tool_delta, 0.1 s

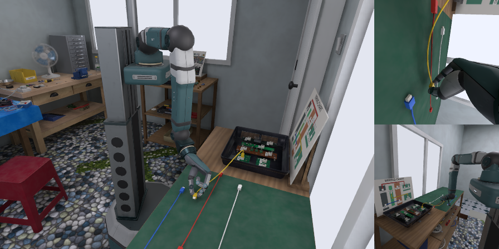R 46 549 602, -23 64 -73, 96 0 -30, 2, tips 15 33 124, 16 58 126, 7 44 69. Base. Camera 1358, 1 42 91, 100 -2 0

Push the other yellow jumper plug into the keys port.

R489514456500515503498t501515495i502486495m500500497 B500500500
